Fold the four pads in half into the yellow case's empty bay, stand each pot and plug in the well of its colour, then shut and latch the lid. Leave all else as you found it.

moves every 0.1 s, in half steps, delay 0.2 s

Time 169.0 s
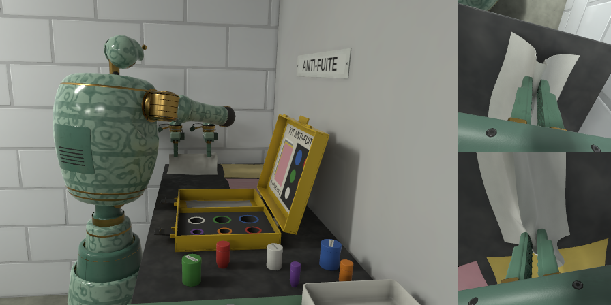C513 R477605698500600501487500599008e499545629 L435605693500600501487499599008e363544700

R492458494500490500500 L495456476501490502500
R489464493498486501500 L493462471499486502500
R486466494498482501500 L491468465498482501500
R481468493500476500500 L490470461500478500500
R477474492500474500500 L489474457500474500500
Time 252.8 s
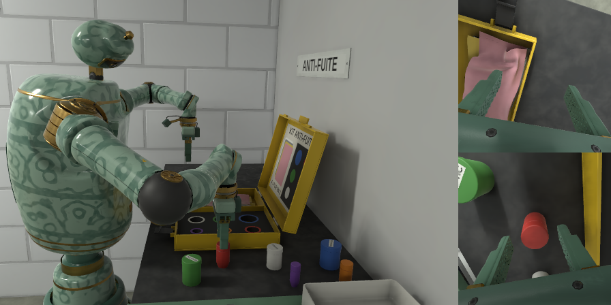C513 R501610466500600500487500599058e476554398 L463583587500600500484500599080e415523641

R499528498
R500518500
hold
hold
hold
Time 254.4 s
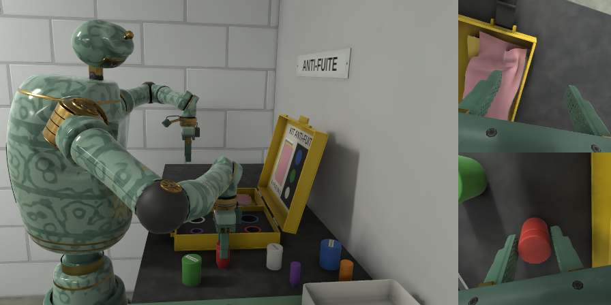C513 R502617466500600500488500599037e475559399 L464583587500600500484500599080e415523641

hold
R499500498499500498496
hold
hold
hold
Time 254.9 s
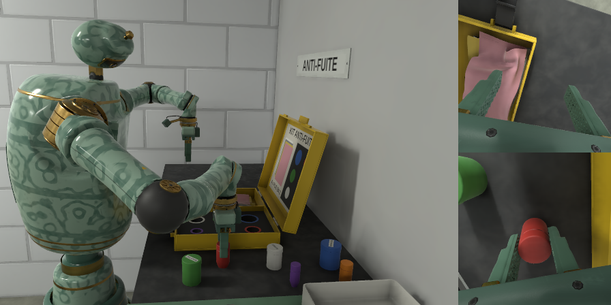C513 R501616466501600500487500599035e475558399 L463583587500600500484500599080e415523641

R500478500
R500454500499500502500
R501442504
R504440507
R510444518
R516452531
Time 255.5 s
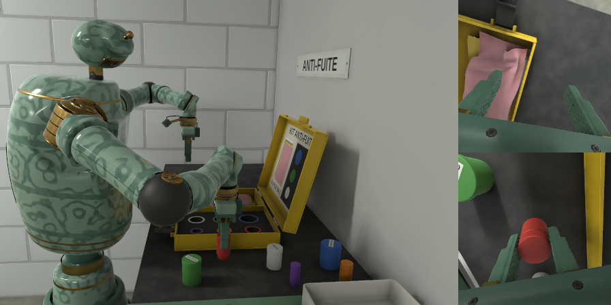C513 R502609466500600500487500599035e477554399 L464583587500600500484500599080e415523641

R525464547
R534476563
R539484574
R543490579e537504581
R544498581
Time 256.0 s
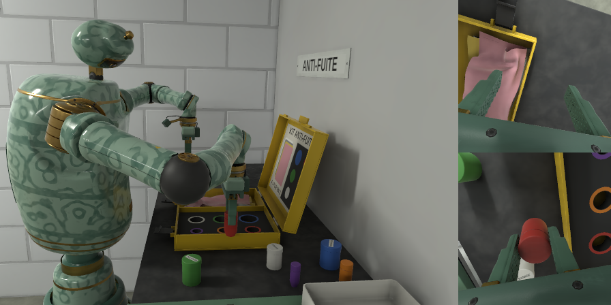C513 R507597477499600499487500599035e485547409 L463583587500600500484500599080e415523641

R541506579501500498500
R539510572
R535514565
R526520551
R519526534
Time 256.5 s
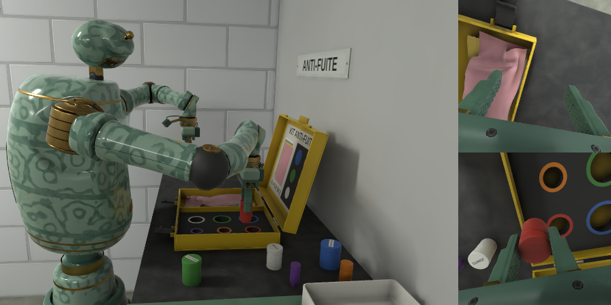C513 R518597498499600499487501599035e493548431 L464583587500600500484500599080e415523641

R512538519
R505546511
R502532506
hold
hold
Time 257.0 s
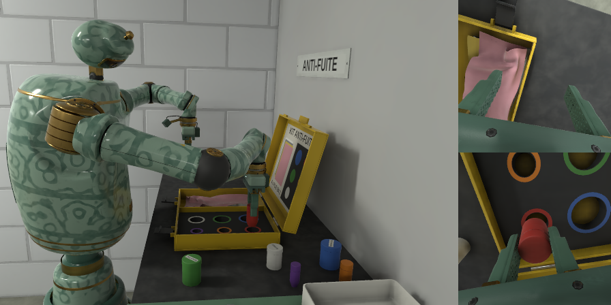C513 R523606507499600500487500599035e493553442 L464583587500600500484500599080e415523641

hold
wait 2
R499500498
R501502498499500498500
R502506499
R500508500
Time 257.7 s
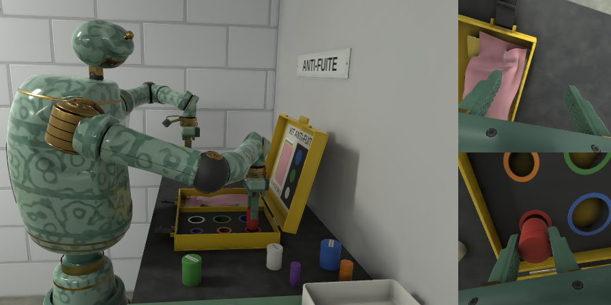C513 R523608507500600500487500599035e493555442 L464583587500600500484500599080e415523641

R498508501
R498508501
R500508500
R500508500
R500508500
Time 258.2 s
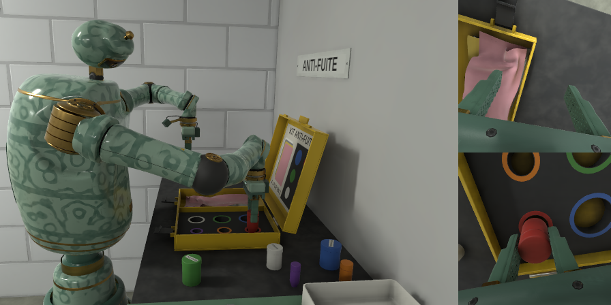C513 R524610507500600500487500599035e492556442 L464583587500600500484500599080e415523641

R498508499
R498508499
R499508498
R498508501
R498508501
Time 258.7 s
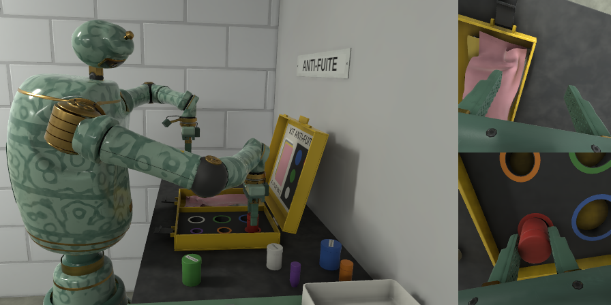C513 R524613507500600500487500599035e492558442 L464583587500600500484500599080e415523641

R498508501
R499508498
R499508498
R499498498
hold
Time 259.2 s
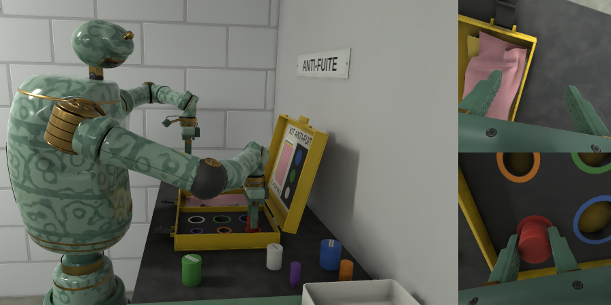C513 R524615507500600500488500599035e491559443 L463583587500600500484500599080e415523641

hold
R498498501
hold
hold
R498500499501500502513
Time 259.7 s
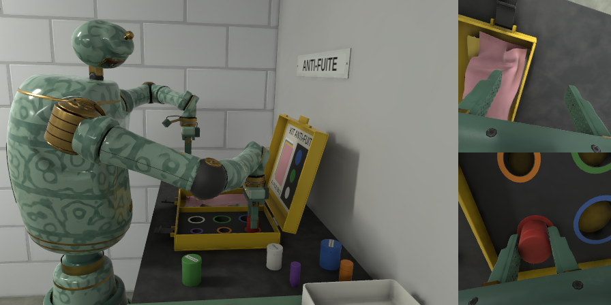C513 R524615507500600500488500599035e491558443 L464583587500600500484500599080e415523641

R498498499
R499494498
R500490500
R500478500
R500466500
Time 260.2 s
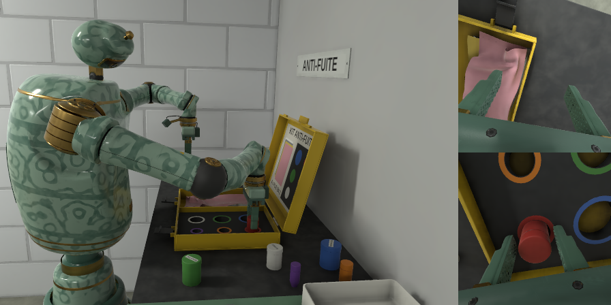C513 R523614507500600500488500599048e491558442 L464583587500600500484500599080e415523641

R500452500
R500446500
R500464500
R499486498
R499498498
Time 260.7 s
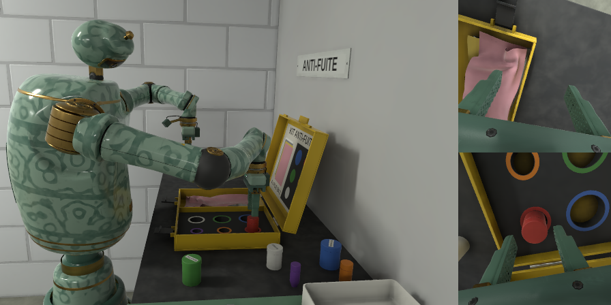C513 R524603507500600500487500599048e493552442 L464583587500600500484500599080e415523641

hold
hold
hold
R503492474502500493503
R507486448503500489507
R510482436502500487500
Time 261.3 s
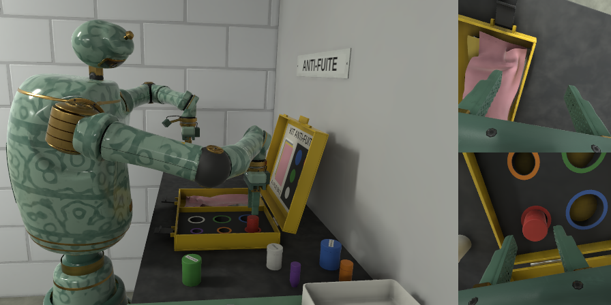C513 R524603506500600500487500599051e494551442 L464583587500600500484500599080e415523641

R516484436502500487504
R524486434502500485500
R529490430501500483506
R540494427501500483500
R554498425500500481506e473516447
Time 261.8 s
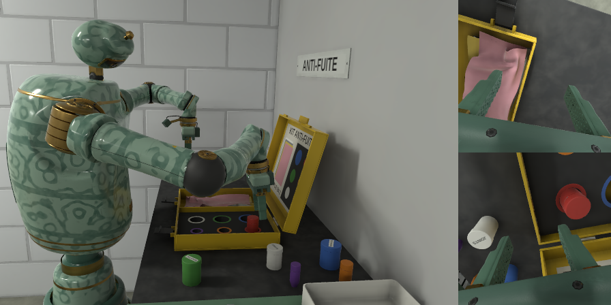C513 R529598489514599503487499599065e491550424 L464583587500600500484500599080e415523641

R566500428502500479500
R573502432502500479503
R573500446502500479500
R570502462502500480500
R571508478502500485500
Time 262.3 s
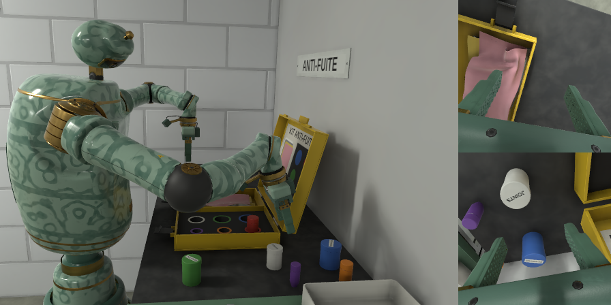C513 R546598470532595504487500599074e485553411 L464583587500600500484500599080e415523641

R572514490501500489500
R570520502501500489500
R570522510501500489500
R568522517501500491500
R560520519502500493500
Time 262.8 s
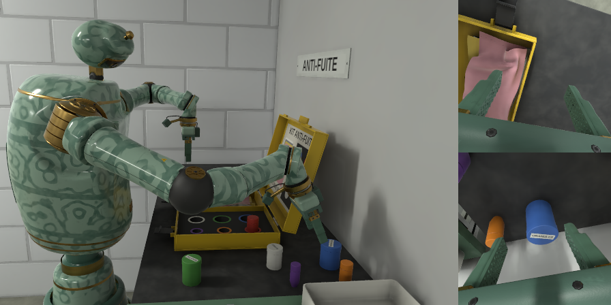C513 R566602466543590506487500599074e486556415 L464583587500600500484500599080e415523641

R536512514500500494500
hold
hold
R499500502500500500500
hold
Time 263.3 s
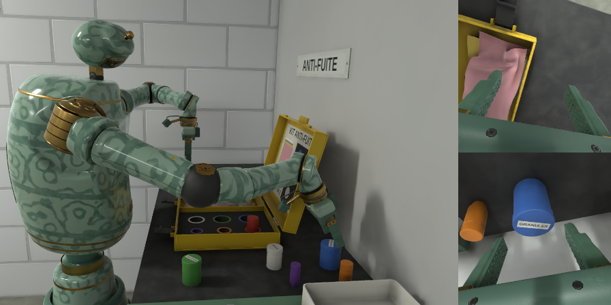C513 R576605469547588506487500599074e489557426 L463583587500600500484500599080e415523641

hold
R500510500
R502524501
R502532501
R502532501
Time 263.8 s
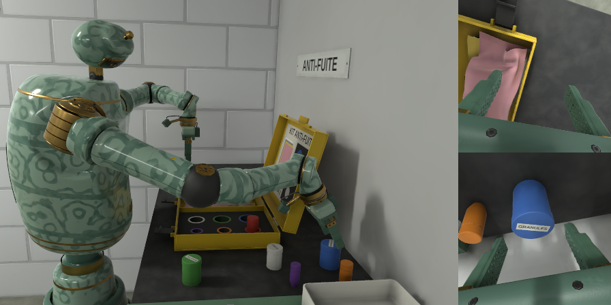C513 R576607469547588506487500599074e489558427 L463583587500600500484500599080e415523641

R502530501
R502528501
R501516502
R499504498
hold
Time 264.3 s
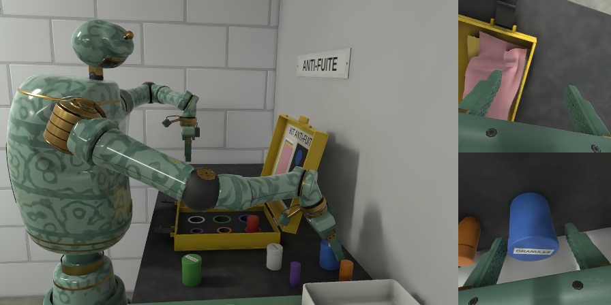C513 R577616470547588506487500599074e489561431 L464583587500600500484500599080e415523641

hold
R500500500500500500496
hold
R498498501500500500496
R498498501500500500496
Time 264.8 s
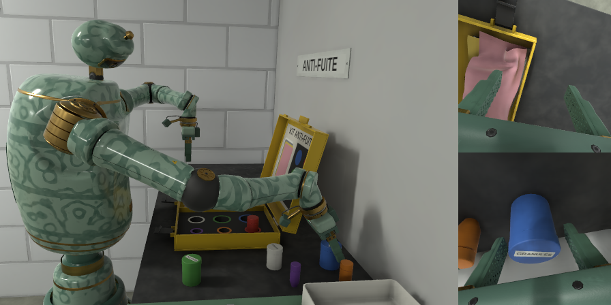C513 R577616469547588506487500599070e489561431 L464583587500600500484500599080e415523641

R500498500500500500496
R500500500500500500496
R500498500500500500496
R498498501500500500496
R498498501500500500496
